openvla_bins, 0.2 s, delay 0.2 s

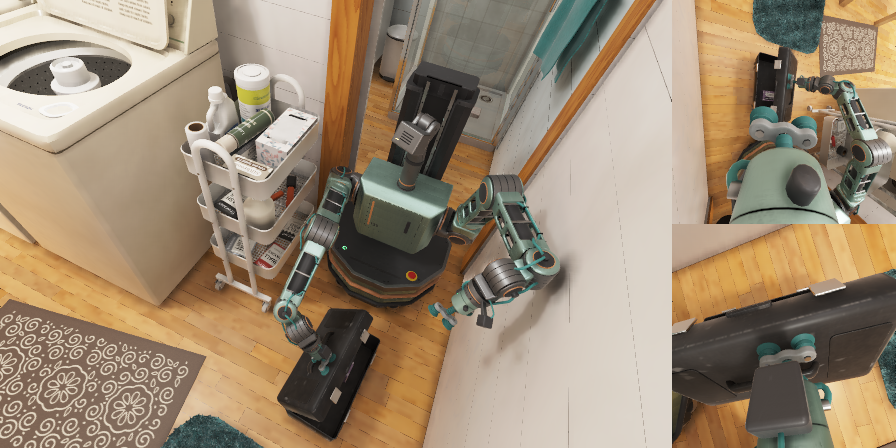R -26 474 1181, 47 77 43, -48 63 -61, 0. L 259 233 873, -58 61 54, -72 -70 1, 40. Camera 1493, 9 -63 -77

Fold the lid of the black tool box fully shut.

140 141 134 139 115 138 0 128 128 128 128 128 128 255
